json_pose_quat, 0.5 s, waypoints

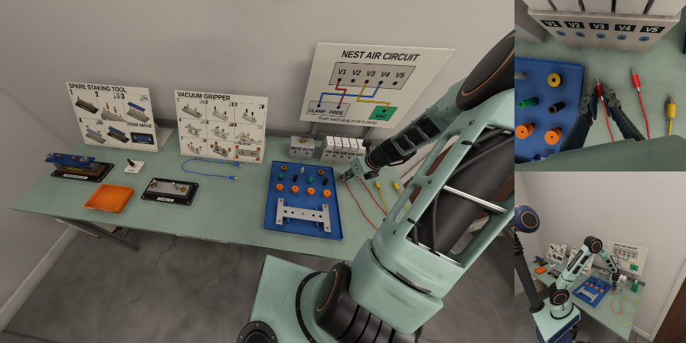R 537 -82 23, 26 16 -95, 51 -86 -1, 13. Base. Camera -9 157 650, 58 18 -79, 30 -95 0
{"arm": {"position": [0.537, -0.082, 0.023], "rotation": [0.046, -0.953, -0.258, -0.151], "gripper": 0.013}, "base": [0.000, 0.000, 0.000]}

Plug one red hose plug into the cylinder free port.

{"arm": {"position": [0.537, -0.082, 0.048], "rotation": [0.045, -0.954, -0.259, -0.148], "gripper": 0.000}}
